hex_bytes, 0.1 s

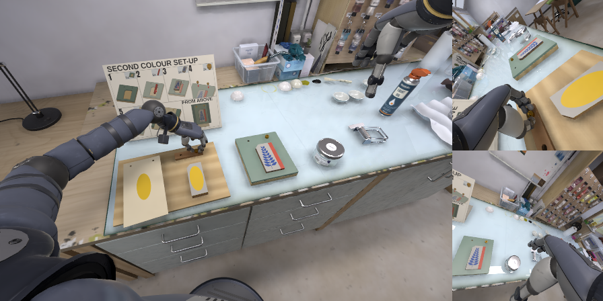R 272 197 354, 0 100 0, 26 0 97, 96, tips 15 -12 123, 21 106 124, 4 106 125, -13 107 122, -28 104 102. L -120 584 486, 0 100 0, -97 0 -24, 13, tips 15 -35 123, 24 -62 125, 6 -63 124, -10 -40 65, -21 -39 59. Base. Camera 619, 0 77 64, 100 0 0

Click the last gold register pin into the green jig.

800800800800800800000800800800800800800800800800800800800800800800800800800800800800E747FE7D27FA8038127F98008207F98037FA7F38028007F4800800800
